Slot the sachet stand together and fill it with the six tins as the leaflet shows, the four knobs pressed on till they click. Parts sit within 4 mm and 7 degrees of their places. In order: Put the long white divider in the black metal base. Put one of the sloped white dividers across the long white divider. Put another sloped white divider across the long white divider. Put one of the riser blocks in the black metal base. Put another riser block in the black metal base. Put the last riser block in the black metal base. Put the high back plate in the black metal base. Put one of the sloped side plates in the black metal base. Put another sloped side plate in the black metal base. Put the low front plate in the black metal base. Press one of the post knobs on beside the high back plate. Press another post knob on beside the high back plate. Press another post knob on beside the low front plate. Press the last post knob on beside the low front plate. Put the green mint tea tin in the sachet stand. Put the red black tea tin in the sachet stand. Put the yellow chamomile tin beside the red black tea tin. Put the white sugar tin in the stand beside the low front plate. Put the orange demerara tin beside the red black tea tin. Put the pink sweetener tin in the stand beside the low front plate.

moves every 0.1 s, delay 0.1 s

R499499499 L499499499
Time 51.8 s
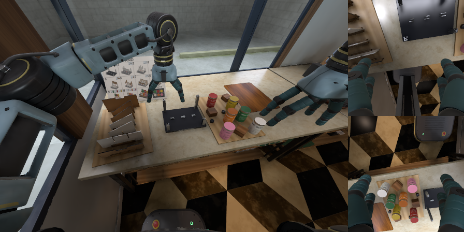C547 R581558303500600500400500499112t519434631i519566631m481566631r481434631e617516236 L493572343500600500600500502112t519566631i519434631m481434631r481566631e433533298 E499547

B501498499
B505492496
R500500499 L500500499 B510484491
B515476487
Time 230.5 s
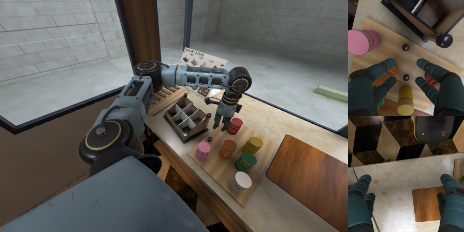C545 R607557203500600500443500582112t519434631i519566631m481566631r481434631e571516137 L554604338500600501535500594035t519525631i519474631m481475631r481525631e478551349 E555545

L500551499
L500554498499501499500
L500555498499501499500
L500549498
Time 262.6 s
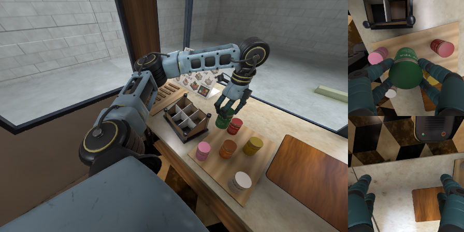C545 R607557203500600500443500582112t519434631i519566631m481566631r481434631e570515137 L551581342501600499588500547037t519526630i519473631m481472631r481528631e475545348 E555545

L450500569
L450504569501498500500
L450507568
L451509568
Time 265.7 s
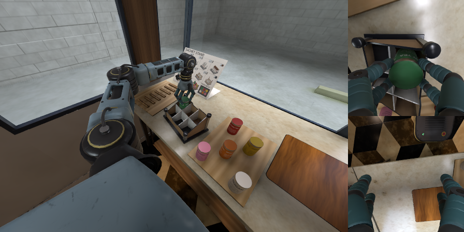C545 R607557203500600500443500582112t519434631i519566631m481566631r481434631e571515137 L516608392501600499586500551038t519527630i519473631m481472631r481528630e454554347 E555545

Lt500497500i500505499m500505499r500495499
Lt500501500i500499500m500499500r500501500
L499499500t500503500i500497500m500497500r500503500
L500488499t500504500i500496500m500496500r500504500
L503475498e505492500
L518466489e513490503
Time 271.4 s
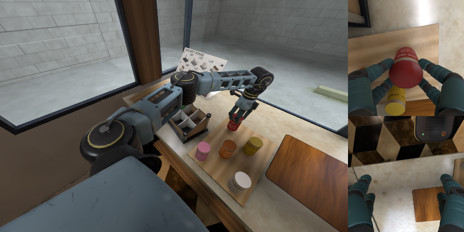C545 R607557203500600500443500582112t519434631i519566631m481566631r481434631e570515137 L581604356501600500584499554039t519528630i519473631m481473631r481527631e505552339 E555545

L441438521499501501500e451475521
L435442524
L430450526
L424467527499501501500
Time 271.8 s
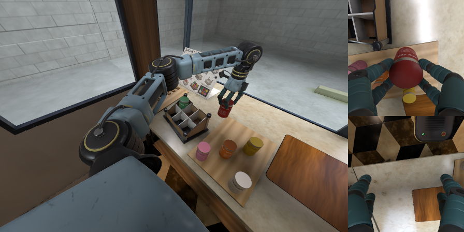C545 R607558203500600500443500582112t519434631i519566631m481566631r481434631e570515137 L561585364501600500585499553039t519528630i519473631m481473631r481527631e487545346 E555545

L419483529499502501500
L420499529
L425509527
L441516520500501501500
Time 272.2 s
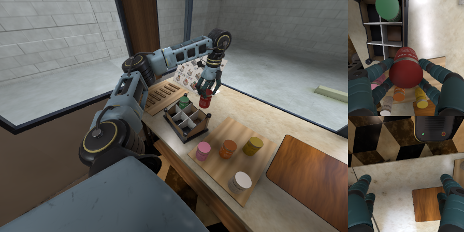C545 R607557203500600500443500582112t519434631i519566631m481566631r481434631e571515137 L535582373501600500586499552039t519528630i519473631m481473631r481527631e465547348 E555545

L459518513
L477513507
hold
hold
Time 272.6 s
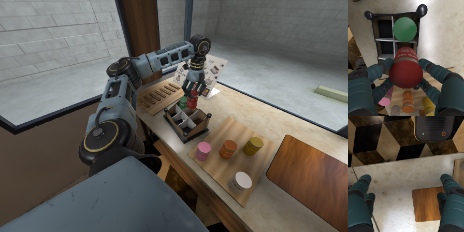C545 R607557203500600500443500582112t519434631i519566631m481566631r481434631e571515137 L525587377501600500586499551039t519528630i519473631m481473631r481527631e456549347 E555545

hold
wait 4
L500499498
hold
hold
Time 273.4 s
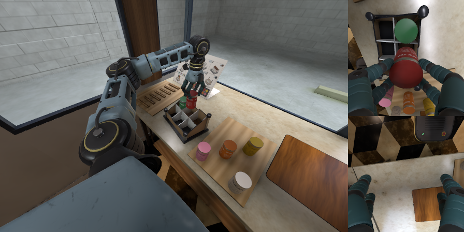C545 R607557203500600500443500582112t519434631i519566631m481566631r481434631e571515137 L525587377500600500586500551039t519528630i519473631m481473631r481527631e456549347 E555545

hold
L500512499499500500500
L500526499498500499500
L499538499
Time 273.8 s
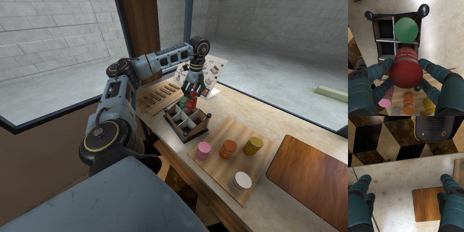C545 R607557203500600500443500582112t519434631i519566631m481566631r481434631e571515137 L525591377500600499586500551039t519528630i519473631m481473631r481527631e456550347 E555545

L499542499
L499540499
L499535498
L499523498t500489498
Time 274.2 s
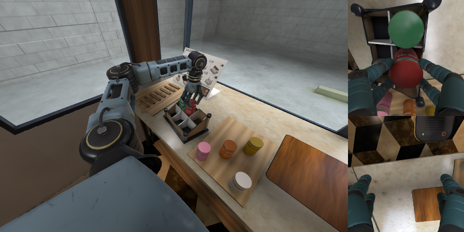C545 R607557203500600500443500582112t519434631i519566631m481566631r481434631e571515137 L525605377501600498586500551039t519528630i519473631m481473631r481527631e455553347 E555545

L499512499
hold
hold
hold
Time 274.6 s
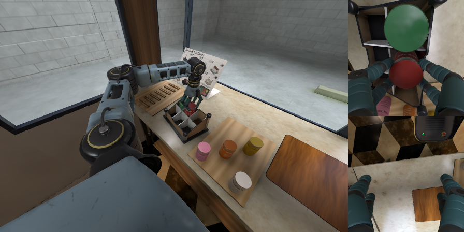C545 R607558203500600500443500582112t519434631i519566631m481566631r481434631e571515137 L525608377501600498586500551039t519528630i519473631m481473631r481527631e454554347 E555545

hold
Lt500495499i500510498m500510498r500490498
L499501499t500501500i500501500m500501500r500501500
Lt500502500i500498500m500498500r500502500
L499499500t500504500i500496500m500496500r500504500
L500489500
L502476498
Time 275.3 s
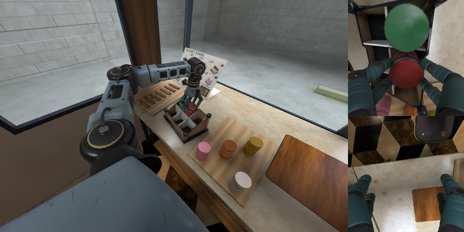C545 R607558203500600500443500582112t519434631i519566631m481566631r481434631e571515137 L525608377501600498586500551045t519531630i519470631m481470631r481531631e454554347 E555545

L515467488
L530466476i500499500m500498500r500501500e524489504
L546473464501500501500i500499500r500501500e536488505
L556482456501499501500e544488504
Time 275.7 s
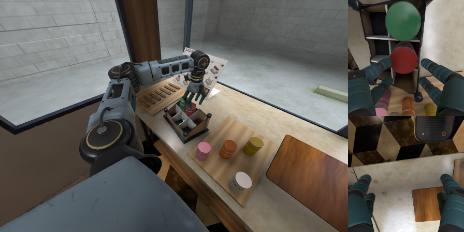C545 R607557203500600500443500582112t519434631i519566631m481566631r481434631e571515137 L531598372501600498586500551048t519532630i519468631m481468631r481532631e461551348 E555545

L561490452i500499500r500501500
L563495450500499500500t500501500
L563500449
L563505449500499499500
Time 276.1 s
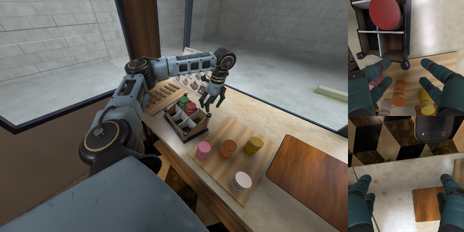C545 R607557203500600500443500582112t519434631i519566631m481566631r481434631e570515137 L551594357500600499585501552049t519533630i519468631m481467631r481532631e478548348 E555545

L563510450
L563515451500499499500
L562520451
L560524452501499499500
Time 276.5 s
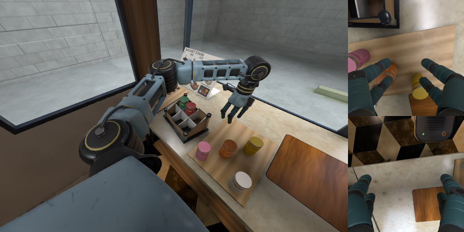C545 R607557203500600500443500582112t519434631i519566631m481566631r481434631e570515137 L573597341499600499585501553049t519533630i519468631m481467631r481533631e499548342 E555545

L556524455
L550523460
L537523470
L523523481
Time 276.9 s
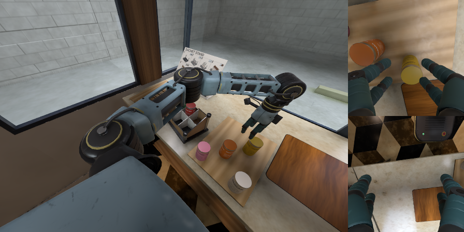C545 R607557203500600500443500582112t519434631i519566631m481566631r481434631e570515137 L591605326499600500584501554049t519533630i519468631m481467631r481533631e516552331 E555545

L510518491
hold
hold
hold
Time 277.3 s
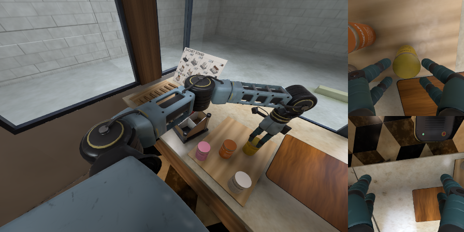C545 R607557203500600500443500582112t519434631i519566631m481566631r481434631e570515137 L596611322500600500584500554049t519533630i519468631m481467631r481533631e519554328 E555545

hold
hold
hold
L498499501
L498500502
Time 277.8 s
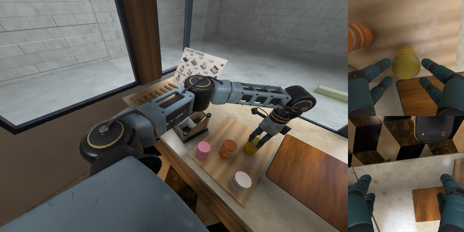C545 R607557203500600500443500582112t519434631i519566631m481566631r481434631e570515137 L596611323500600500584500554049t519533630i519468631m481467631r481533631e519554329 E555545

hold
hold
hold
L499506500t500505500i500494500m500495500r500506500
L499512500500499500500
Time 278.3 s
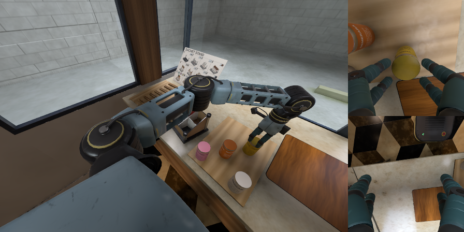C545 R607557203500600500443500582112t519434631i519566631m481566631r481434631e570515137 L595611323500600500584500554049t519533630i519467631m481467631r481533631e519554329 E555545

L499516500m500495500
L499515500
hold
L498505499
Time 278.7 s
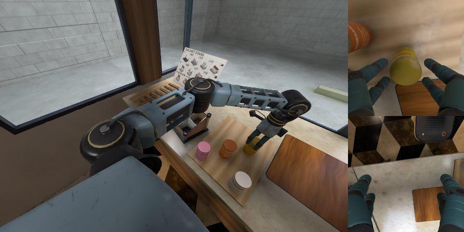C545 R607557203500600500443500582112t519434631i519566631m481566631r481434631e570515137 L596616323500600500584500554059t519538630i519462631m481462631r481538631e519556328 E555545

hold
L498500500
hold
hold
Lt500488500i500512500m500512500r500488500
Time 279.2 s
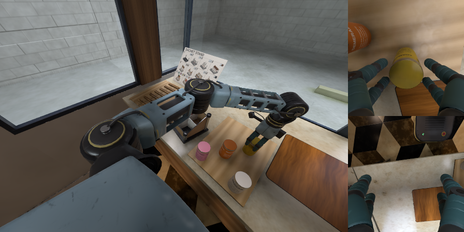C545 R607557203500600500443500582112t519434631i519566631m481566631r481434631e570515137 L595617323500600500584500554060t519538630i519462631m481462631r481538631e519557328 E555545

hold
Lt500496500i500504500m500504500r500496500
Lt500497500i500506499m500506499r500494499
Lt500492498i500513497m500513497r500487497
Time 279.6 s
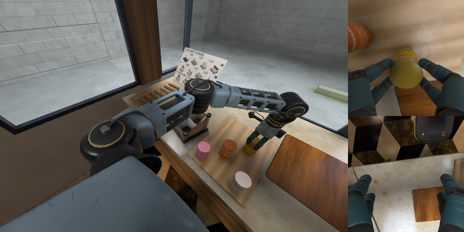C545 R607557203500600500443500582112t519434631i519566631m481566631r481434631e570515137 L595617323500600500584500554043t519530631i519470631m481470631r481530631e519557328 E555545

Lt500487497i500520495m500520495r500480495
hold
hold
L496487502
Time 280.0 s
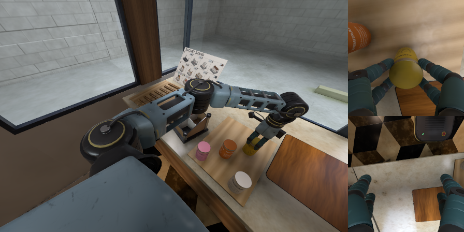C545 R607557203500600500443500582112t519434631i519566631m481566631r481434631e570515137 L595617323500600500584500554038t519527630i519473630m481472631r481528630e519557328 E555545

L490474506
L476462515
L462457523499501500500
L450454531
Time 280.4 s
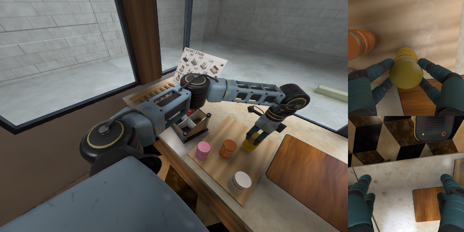C545 R607557203500600500443500582112t519434631i519566631m481566631r481434631e570515137 L589607327501600500584499554038t519527630i519473630m481472631r481528630e512552334 E555545

L443452535
L439453537500501501500e444481527
L437455539500502501500e444482522
L435460540
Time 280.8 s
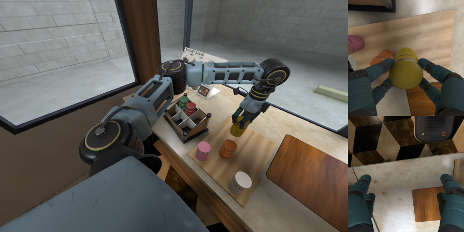C545 R607557203500600500443500582112t519434631i519566631m481566631r481434631e570515137 L571591339501600500585499553038t519527630i519473630m481472631r481528630e494546344 E555545

L433466541
L431472542500501501500
L430478543500501501500
L435490540
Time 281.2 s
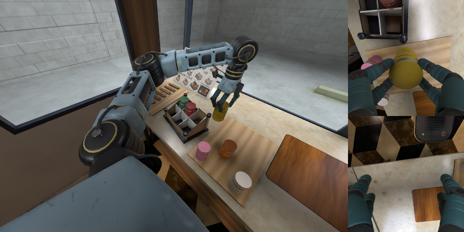C545 R607557203500600500443500582112t519434631i519566631m481566631r481434631e570515137 L549581353502600500585498552038t519527630i519473630m481472631r481528630e474544348 E555545

L443503535500501501500
L461516524
L478523513500501501500
L491519505
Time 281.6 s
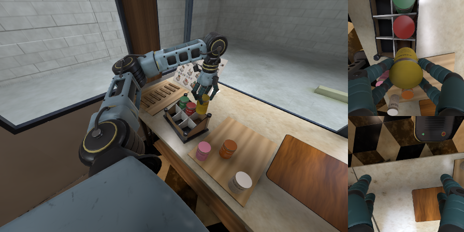C545 R607557203500600500443500582112t519434631i519566631m481566631r481434631e571515137 L534585362502600500586499551038t519527630i519473630m481472631r481528630e461548348 E555545

hold
hold
hold
hold
L499499499
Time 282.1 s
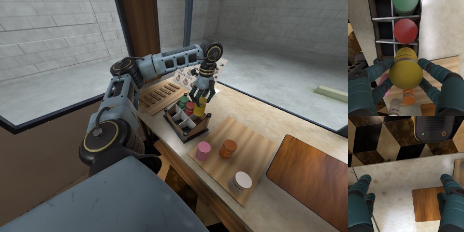C545 R607557203500600500443500582112t519434631i519566631m481566631r481434631e570515137 L534587363501600500586499551038t519527630i519473630m481472631r481528630e460548348 E555545

hold
L500499498
hold
L500499498
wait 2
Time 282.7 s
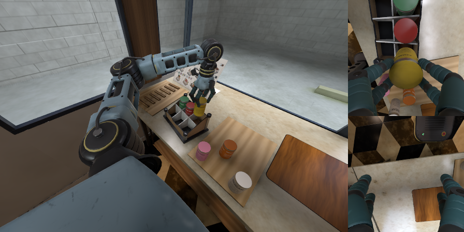C545 R607557203500600500443500582112t519434631i519566631m481566631r481434631e570515137 L534587362501600500586499551038t519527630i519473630m481472631r481528630e460548348 E555545

hold
L499512499
L499525498499500501500
L499537498
L499541499
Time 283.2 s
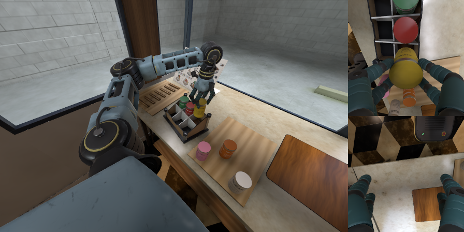C545 R607557203500600500443500582112t519434631i519566631m481566631r481434631e570515137 L534592362500600500586500551038t519527630i519473630m481472631r481528630e459550348 E555545

L499541499
L499536499e498505499
L499523499
L499511499
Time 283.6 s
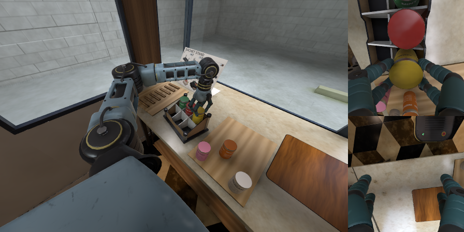C545 R607557203500600500443500582112t519434631i519566631m481566631r481434631e570515137 L534606362499600499586501551038t519527630i519473630m481472631r481528630e459552348 E555545

hold
hold
hold
L499501500t499492499i500513497m500514497r500486497
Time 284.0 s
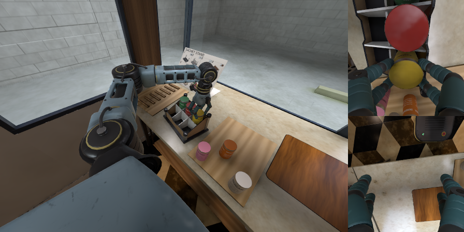C545 R607557203500600500443500582112t519434631i519566631m481566631r481434631e571515137 L534607362500600499586500551038t519527630i519472630m481472631r481528631e459553348 E555545

Lt500497499i500505499m500505499r500495499
Lt500501500i500499500m500499500r500501500
L499499499t500503500i500497500m500497500r500503500
L500488499t500504500i500497500m500497500r500504500
L501475495500502500500
L508471477500512500500i500498500m500498500r500501500
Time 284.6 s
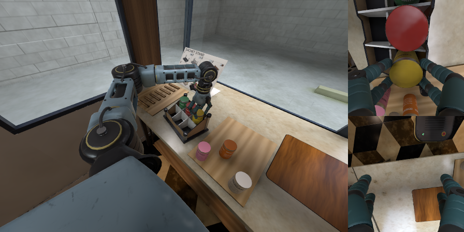C545 R607557203500600500443500582112t519434631i519566631m481566631r481434631e570515137 L534604362500600499586500551046t519531630i519469630m481469631r481532631e459552348 E555545

L516476456500524500500r500501500
L523489437500535500500m500498500
L527500426500541500500t500501500i500499500
L529507420500544500500t500501501i500499501e537497502
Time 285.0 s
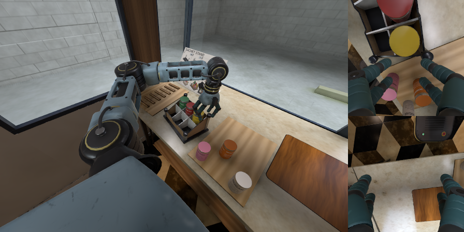C545 R607557203500600500443500582112t519434631i519566631m481566631r481434631e571515137 L541599345500600500598500519047t519532630i519468630m481467631r481532630e465551349 E555545

L530510418499545500500
L530510418499545500500
L529511418499545500500
L529511418499545499500r500501501
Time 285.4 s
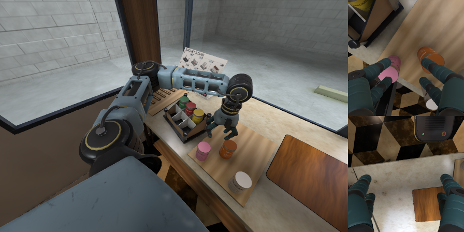C545 R607557203500600500443500582112t519434631i519566631m481566631r481434631e570515137 L551602318499600501595501468049t519533631i519467631m481467631r481532630e481550348 E555545

L529511418499545499500
L527511421499543500500e563501477
L525511428499539500500
L519514446499530499500
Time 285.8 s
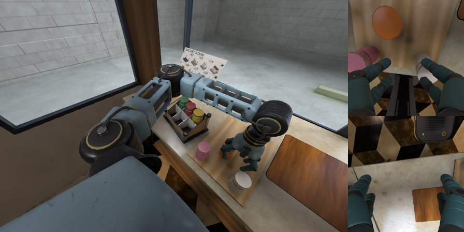C545 R607557203500600500443500582112t519434631i519566631m481566631r481434631e570515137 L560606292499600501568502427049t519533631i519467631m481467631r481533631e502551341 E555545

L512517464498520499500
L505514482
L501509492499505499500
hold
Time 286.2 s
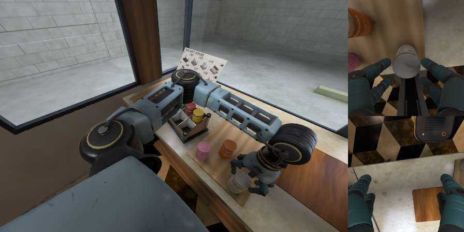C545 R607557203500600500443500582112t519434631i519566631m481566631r481434631e570515137 L563611283499600500554500416049t519533631i519467631m481467631r481534631e509553337 E555545

hold
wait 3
L499499501
L499500502
hold
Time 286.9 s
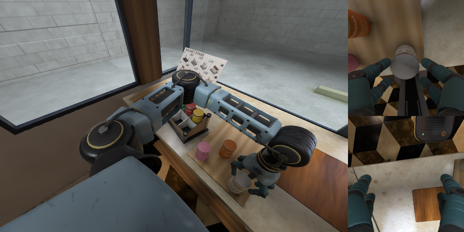C545 R607557203500600500443500582112t519434631i519566631m481566631r481434631e570515137 L563611283500600500554500416049t519533631i519467631m481467631r481534631e509553337 E555545

hold
hold
L498510501500499500500t499505500i500495500m500495500r500505500
L498520501
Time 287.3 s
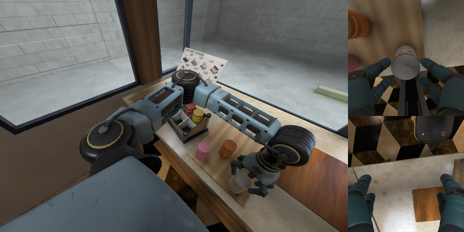C545 R607557203500600500443500582112t519434631i519566631m481566631r481434631e570515137 L563612283500600500554500416051t519534631i519467631m481466631r481534631e509553337 E555545

L498519501
Lt500502500
hold
L499501500
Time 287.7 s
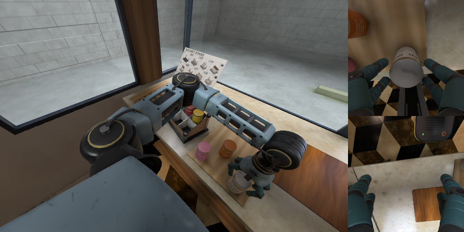C545 R607557203500600500443500582112t519434631i519566631m481566631r481434631e570515137 L563617283500600500554500416059t518538631i519463631m481462631r481538631e509556337 E555545

L499500500
hold
Lt500488500i500512500m500512500r500488500
hold
Lt500496500i500504500m500504500r500496500
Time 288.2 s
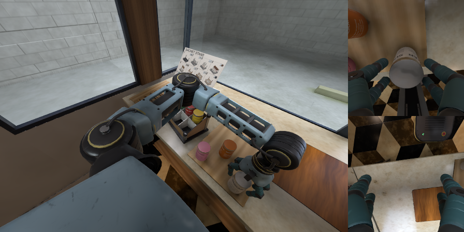C545 R607557203500600500443500582112t519434631i519566631m481566631r481434631e570515137 L563617283500600500554500416049t518532631i519467632m481467631r481534632e509556337 E555545

Lt500497499i500506498m500506499r500494498
Lt500492498i500513497m500513497r500488497
Lt500487496i500521494m500520494r500480494
Lt500488497i500519495m500518495
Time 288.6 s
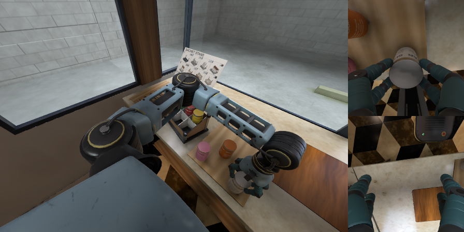C545 R607557203500600500443500582112t519434631i519566631m481566631r481434631e570515137 L563617283500600500554500416040t519528631i519472631m481472631r481529631e509556337 E555545

hold
hold
L497487504
L493474509
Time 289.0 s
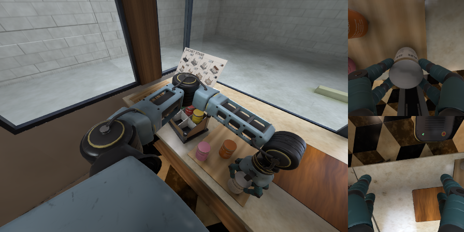C545 R607557203500600500443500582112t519434631i519566631m481566631r481434631e570515137 L563616284500600500554500416039t519527630i519473631m481473630r481528630e509555337 E555545

L484463523
L475458538
L467454550
L463452556500501500500
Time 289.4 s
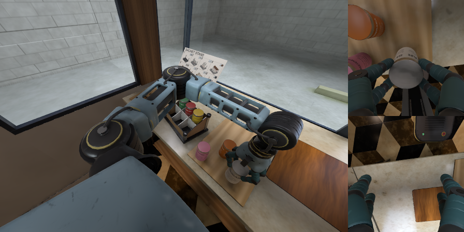C545 R607557203500600500443500582112t519434631i519566631m481566631r481434631e570515137 L557603294501600500554500416039t519527630i519473631m481473630r481528630e498550343 E555545

L461451558
L461451559500501501500
L460454561
L459459563
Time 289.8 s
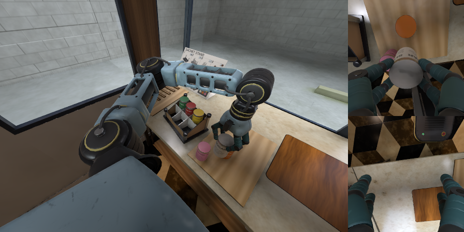C545 R607557203500600500443500582112t519434631i519566631m481566631r481434631e570515137 L545587314501600499553499415039t519527630i519473631m481473630r481528630e477546348 E555545

L457467566e445496499
L455476569500501502500
L453487571
L452498571501501501500
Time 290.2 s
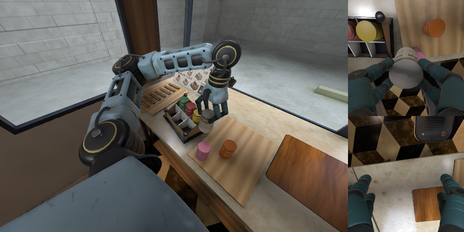C545 R607557203500600500443500582112t519434631i519566631m481566631r481434631e571515137 L531578336501600499553499415039t519527630i519473631m481473630r481528630e458546347 E555545

L453509570501501501500
L454517569
L454524569501501501500
L455528568
